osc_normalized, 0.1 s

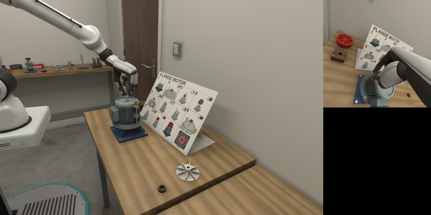R 585 7 195, 2 0 -100, 99 -14 2, 0, tips 21 50 177, 27 80 178, 9 63 99, -14 58 89, -30 57 80. Base. Camera 459 -889 512, 30 86 -41, 95 -32 3

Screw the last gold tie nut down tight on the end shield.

[0.000, 0.000, 0.000, 0.000, 0.000, 0.000, 1.00, 0.000, 0.000, 0.000, 0.000, 0.000, 0.000, 0.000, 0.000, 0.000, 0.000, 0.000, 0.000, 0.000, 0.000, 0.000, 0.000, 0.000, 0.000]
